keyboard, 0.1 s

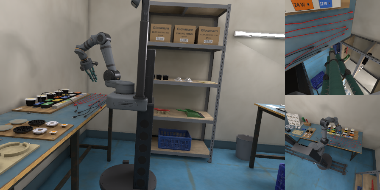R -418 170 1776, 30 82 48, -51 -29 81, 24. Base. Camera 1124, 1 16 99, 100 -6 0

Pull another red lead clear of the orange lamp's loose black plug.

> f1 s2 e2
